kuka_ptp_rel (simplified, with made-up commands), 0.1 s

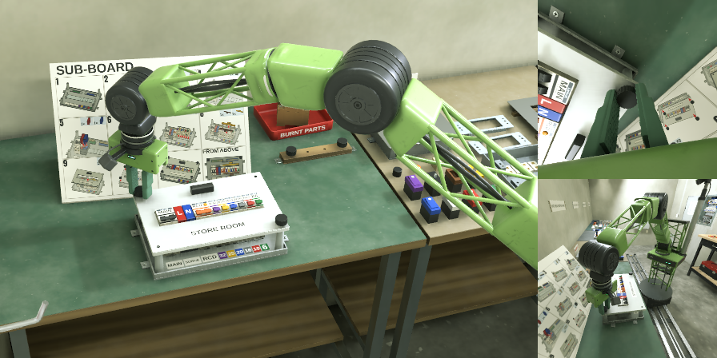R joints -11 55 59 0 67 -86, 1071 204 77, 0 0 -100, 99 12 0, 22. Torso joints 566. Base. Camera 176 1213 1165, 40 -68 -61, -84 -54 5

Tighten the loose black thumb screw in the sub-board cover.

PTP_REL {A1 0.00, A2 0.01, A3 -0.02, A4 -0.01, A5 0.02, A6 8.78}
GRIP(9.8)
